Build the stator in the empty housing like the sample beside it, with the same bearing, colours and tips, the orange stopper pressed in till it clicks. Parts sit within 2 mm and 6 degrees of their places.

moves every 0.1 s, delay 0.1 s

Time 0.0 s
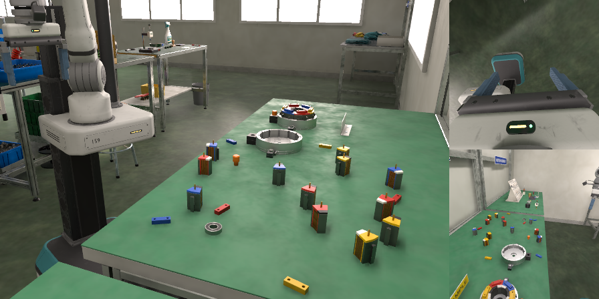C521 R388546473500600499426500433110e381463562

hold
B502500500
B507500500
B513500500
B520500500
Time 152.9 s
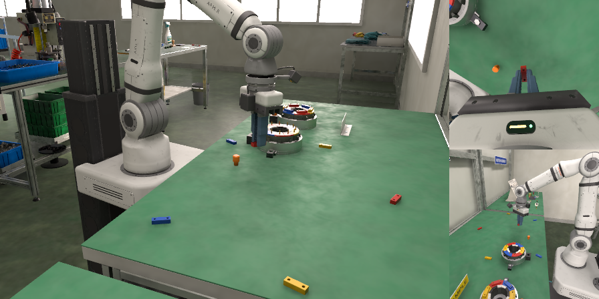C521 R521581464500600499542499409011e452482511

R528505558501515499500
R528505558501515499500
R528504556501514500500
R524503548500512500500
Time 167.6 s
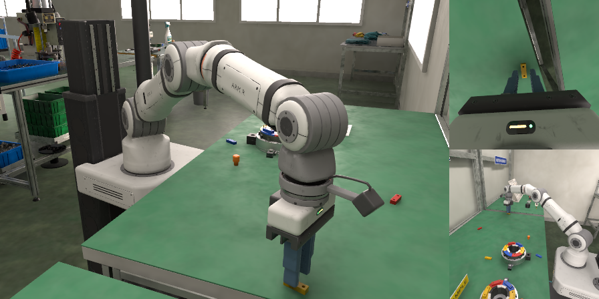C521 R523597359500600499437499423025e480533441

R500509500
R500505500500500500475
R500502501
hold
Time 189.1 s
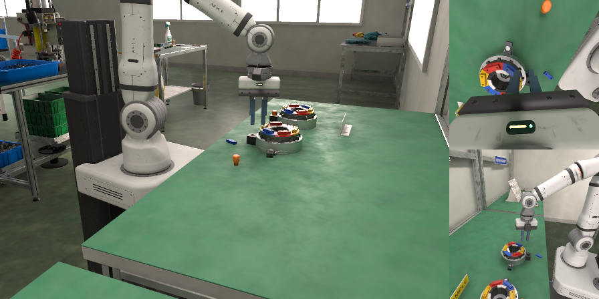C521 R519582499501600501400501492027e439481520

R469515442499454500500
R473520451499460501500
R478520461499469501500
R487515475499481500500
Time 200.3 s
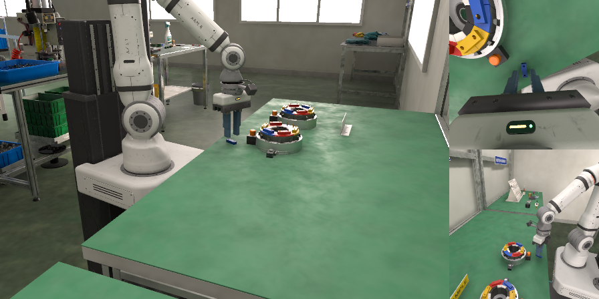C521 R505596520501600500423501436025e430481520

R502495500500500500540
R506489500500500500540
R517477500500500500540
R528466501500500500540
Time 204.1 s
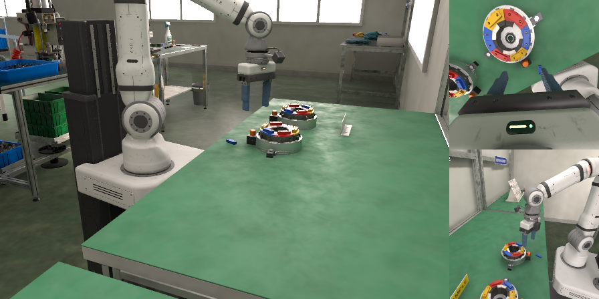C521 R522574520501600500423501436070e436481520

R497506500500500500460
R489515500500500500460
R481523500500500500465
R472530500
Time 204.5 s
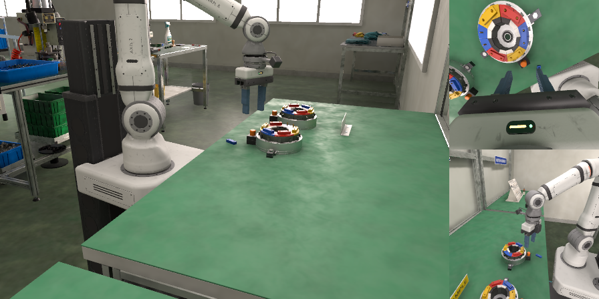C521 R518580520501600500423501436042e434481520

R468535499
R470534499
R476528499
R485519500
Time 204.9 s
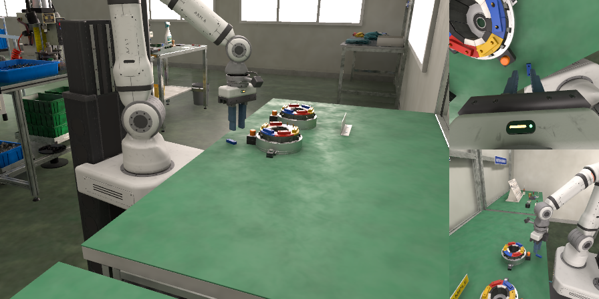C521 R506593520501600500423501436025e430481520

R493510500
hold
hold
hold
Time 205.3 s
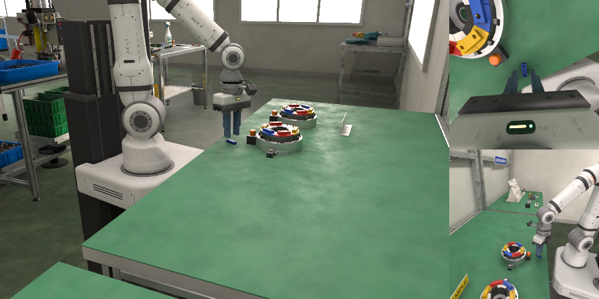C521 R505596520501600500423501436025e430481520

R499504500
R499508500
R499512500
R500512500
R500509500
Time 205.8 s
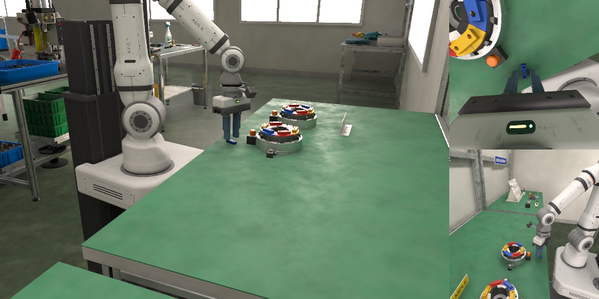C521 R504599520501600500423500436025e434481520

R501504500500500500475
R500502500
hold
hold
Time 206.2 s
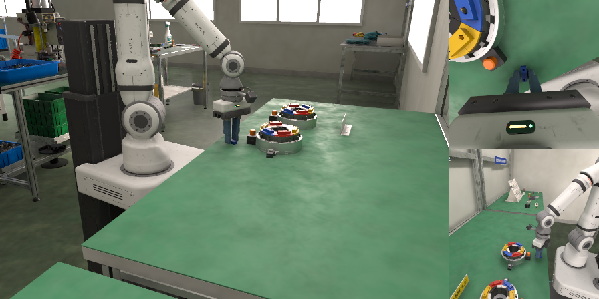C521 R504601520501600500423500436012e435481520

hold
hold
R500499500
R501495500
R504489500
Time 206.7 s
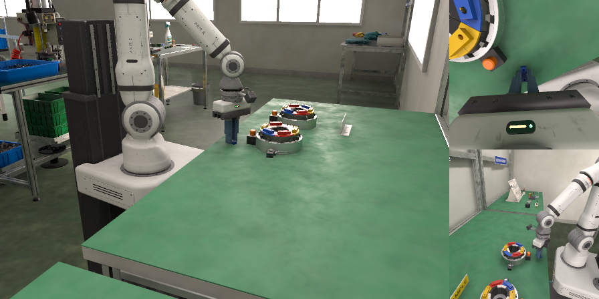C521 R504601520501600500423500436011e435481520

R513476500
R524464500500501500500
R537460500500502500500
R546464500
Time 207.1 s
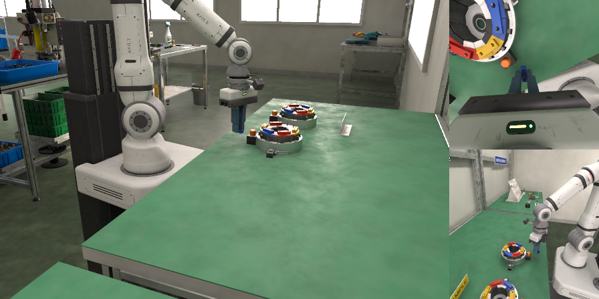C521 R513588520501600500422501437012e434481520

R551477500500502500500
R552489500
R552499500500502499500
R550503500
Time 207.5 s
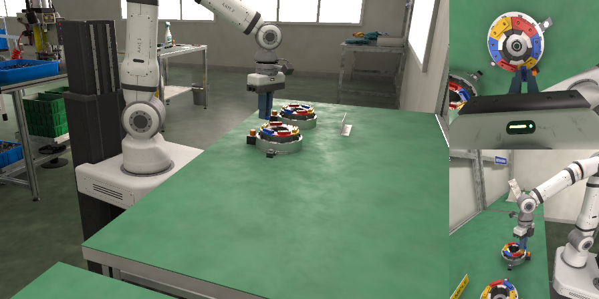C521 R532581519500600500421500439011e446481520

R541505500500501500500
R531506500500501500500
R518504500
R509502500
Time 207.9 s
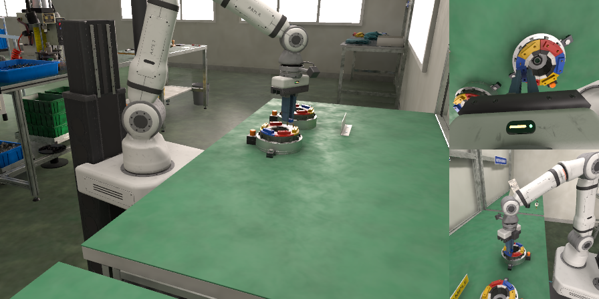C521 R548584519500600500420500440011e465484520

hold
hold
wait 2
R500501500
R500503499
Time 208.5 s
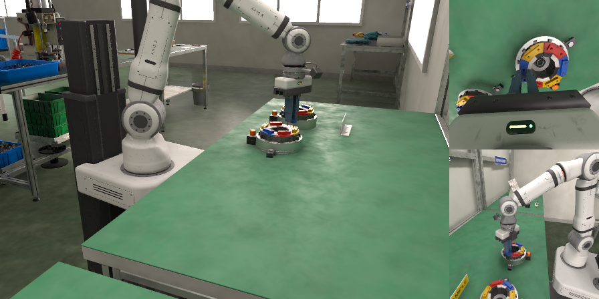C521 R548584519501600500420501440011e465484520

R500504499
R500504500
R499504500
R499505500
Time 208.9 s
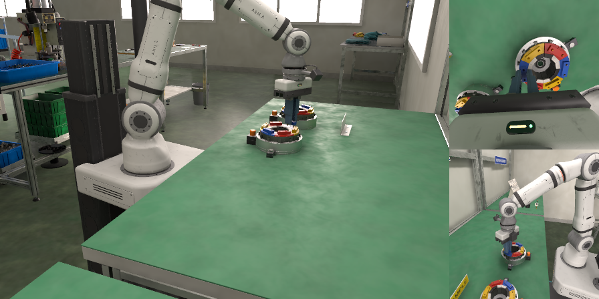C521 R548586519501600500420500440011e466484520

R500505500
R500505500
R500503500
hold
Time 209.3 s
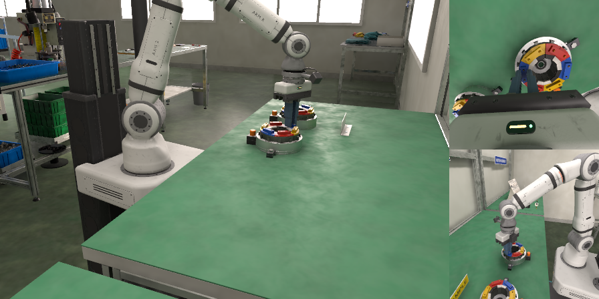C521 R548587519501600500420500440011e467484520

hold
R500500500500500500510
R500500500500500500507
hold
hold
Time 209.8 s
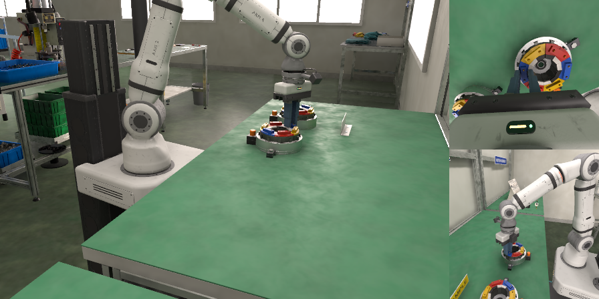C521 R548587519501600500420500440020e467485520

R500498500
R500496500
R500488500
R500477500
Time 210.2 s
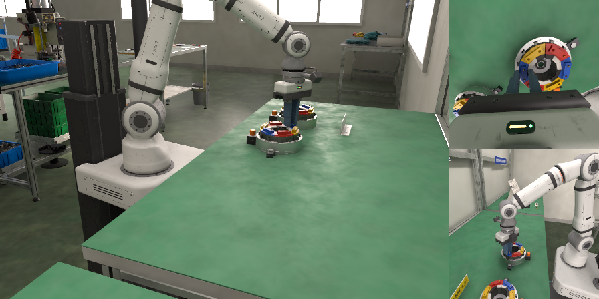C521 R548585519500600500420500440018e466484520

R500467500
R500462500
R500461500500500500540
R500463500500500500540
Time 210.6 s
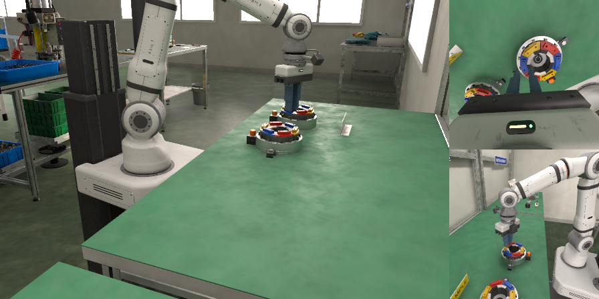C521 R548573519501600500420501440018e462483520

R500471500500500500540
R501483500500500500540
R501492500500500500533
hold
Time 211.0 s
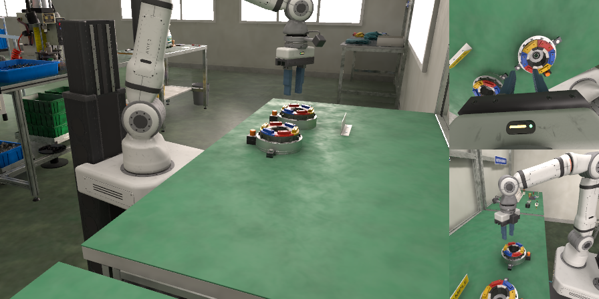C521 R548563519501600500420501440044e458482520

hold
hold
hold
hold
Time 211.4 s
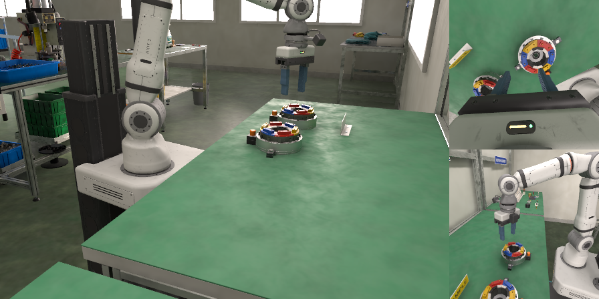C521 R548562519501600500420501440059e458482520

hold
hold
hold
hold
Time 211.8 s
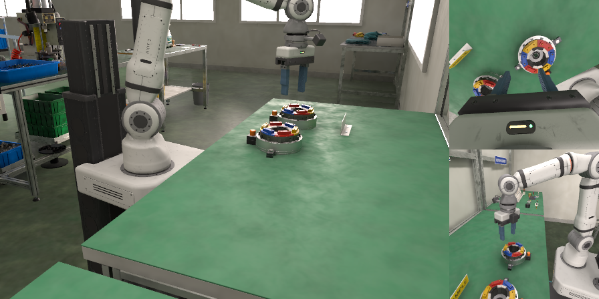C521 R548562519501600500420501440059e458482520

hold
hold
hold
hold
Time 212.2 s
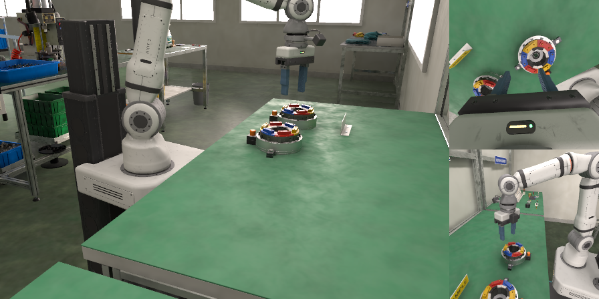C521 R548562519501600500420501440059e458482520

done
